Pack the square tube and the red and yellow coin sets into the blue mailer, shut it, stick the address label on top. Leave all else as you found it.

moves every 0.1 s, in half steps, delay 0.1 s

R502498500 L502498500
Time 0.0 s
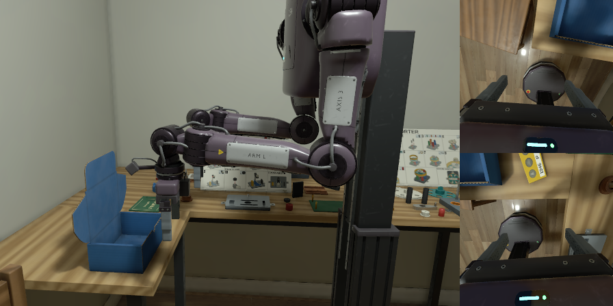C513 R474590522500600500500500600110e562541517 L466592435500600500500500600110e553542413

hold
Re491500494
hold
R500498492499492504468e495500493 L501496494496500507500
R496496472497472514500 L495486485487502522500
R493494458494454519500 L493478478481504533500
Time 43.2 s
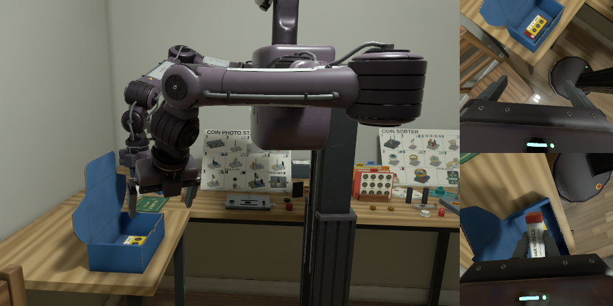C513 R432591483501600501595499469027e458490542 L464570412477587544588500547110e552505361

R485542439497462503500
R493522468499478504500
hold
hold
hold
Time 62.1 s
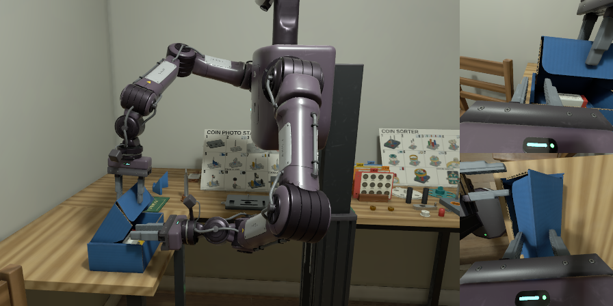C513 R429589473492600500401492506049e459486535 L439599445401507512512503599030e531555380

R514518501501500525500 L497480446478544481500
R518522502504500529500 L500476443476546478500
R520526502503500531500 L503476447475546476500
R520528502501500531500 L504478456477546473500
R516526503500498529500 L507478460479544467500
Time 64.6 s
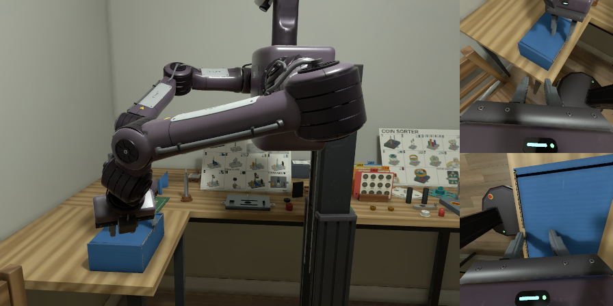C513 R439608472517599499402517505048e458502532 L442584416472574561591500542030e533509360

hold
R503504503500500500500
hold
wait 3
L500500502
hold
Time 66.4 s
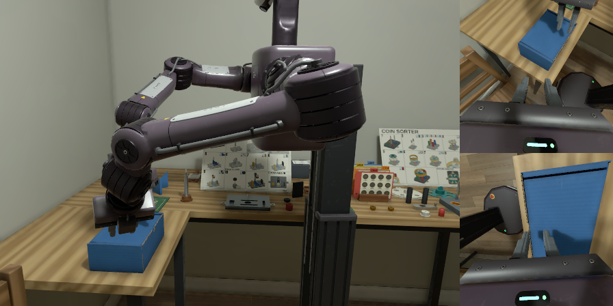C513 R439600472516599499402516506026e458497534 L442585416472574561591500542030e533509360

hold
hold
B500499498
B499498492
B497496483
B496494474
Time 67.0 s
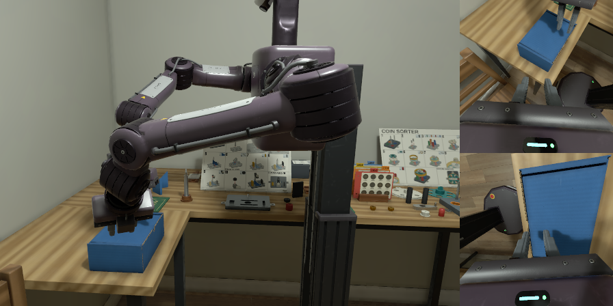C513 R439600476516599499402516508026e459497537 L440585420474574562592500540030e530509361

L503496505 B494492465
B492491457
B491489450
B490487444
B489486438
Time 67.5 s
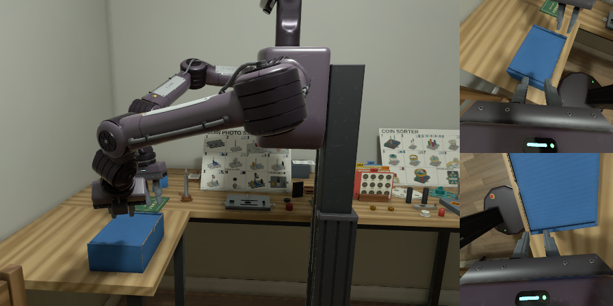C513 R442600502516599496405516525026e473497559 L434584446485574565597500523030e512509373

B488486433
B487485428
B487484424
B486483422
B486483421
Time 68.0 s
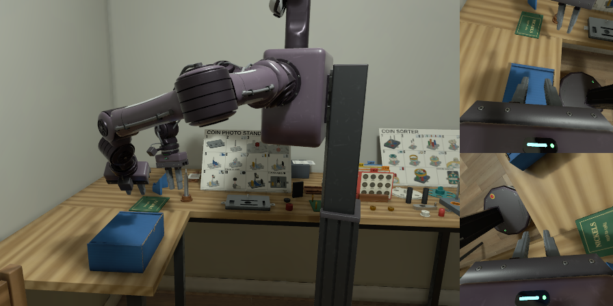C513 R455600537514599492414516548026e495497581 L432584485502574567600500498030e492509391

B486483421
B486483421
B486483423
B486484426
B487484429
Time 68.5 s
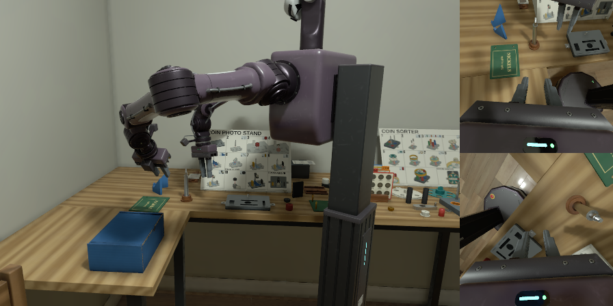C513 R484600576511599488435517574026e541497606 L446584535524574563594500465030e470509430

B488485434
B489487439
B490489445
B492490452
B494491461
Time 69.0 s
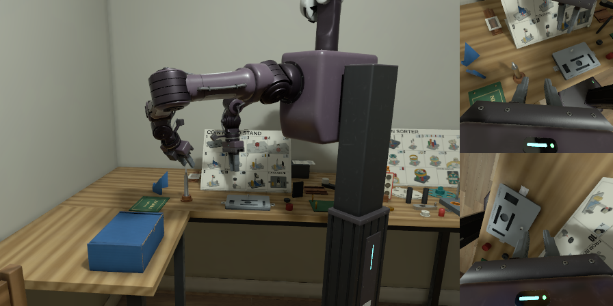C513 R511600596508599486453516587026e573497612 L464584565537574556583500445030e464509457

B495493468
B496495476
B497496485
B499498494
hold
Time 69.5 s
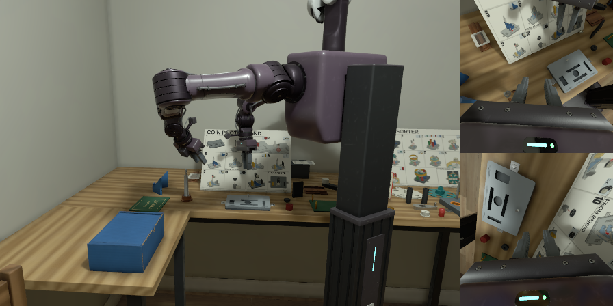C513 R521600602507599485460516590026e584497613 L473584574541574553579500438030e463509467

hold
hold
hold
hold
R538488502490516506500
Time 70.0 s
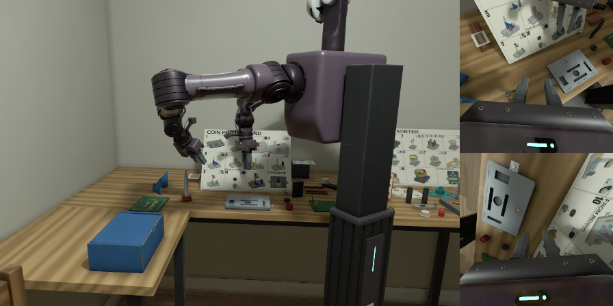C513 R521600602507599485460516590026e584497613 L472584574542574553579500438030e463509467

R571478505481532510500
R594472510475542513500
R602470512472548514500
R604468512470550516500e680520531
R601468514470550516500e679514506
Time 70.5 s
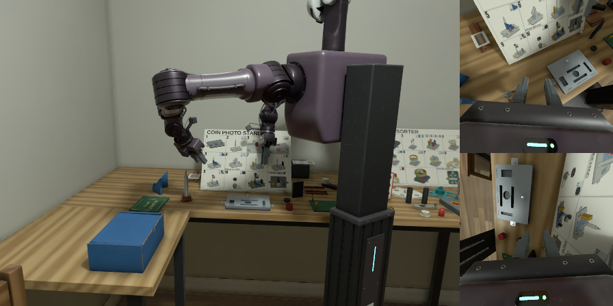C513 R545592605484592465495535594026e627501629 L473584574541574553579500438030e463509467

R602468520470550516500
R607470527470550516500
R608474538470550516500
R605478545469550518500
R599484561471550518500
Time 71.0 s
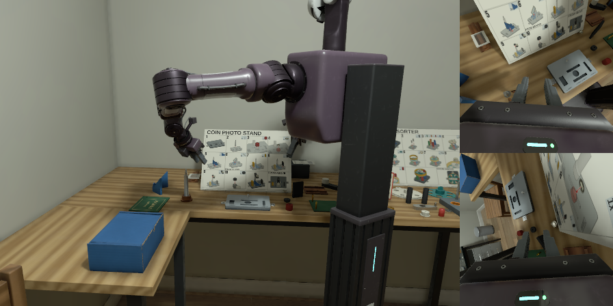C513 R574585614450575457529561573026e674505614 L473584574541574553579500438030e463509467

R592492575474548517500
R583502588476546517500
R575510596478544518500
R572516600480542516500
R573524598480542516500
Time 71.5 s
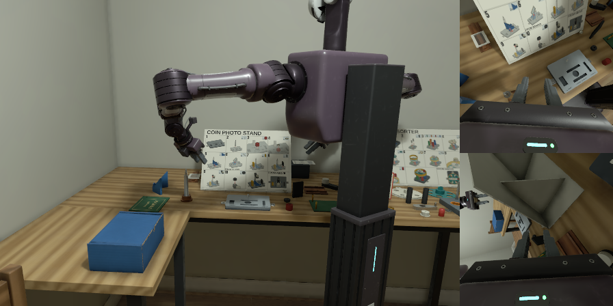C513 R597586639422556470542581541026e688507600 L473584574541574553579500438030e463509467

R573534596480542516500
R572540593482542517500
R567542586484538515500
R563542579485534513500
R556542572487532512500e471556520
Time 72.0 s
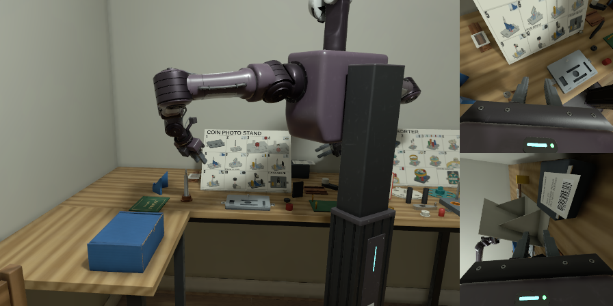C513 R616597664409540493539591510026e685514603 L473584574541574553579500438030e463509467

R551538564487530512500
R535526545492522510500
R517516516497512505500
hold
R496498499500502500500
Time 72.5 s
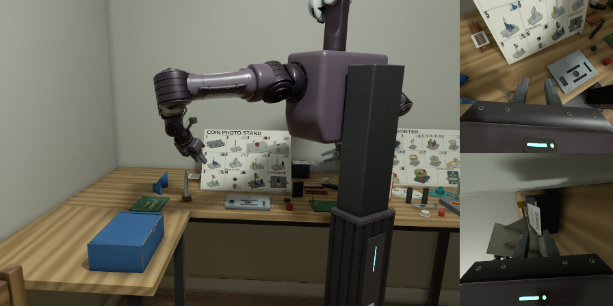C513 R625603674406534506534594498026e681526604 L473584574541574553579500438030e463509467

hold
hold
hold
R498498498
R497498495
R497498495
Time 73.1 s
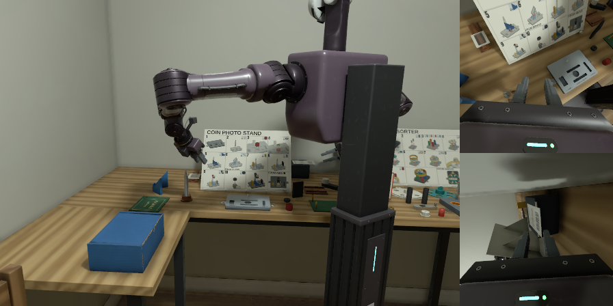C513 R624603675406534506534594498026e681526604 L473584574541574553579500438030e463509467

hold
hold
hold
R481510504
R463520510
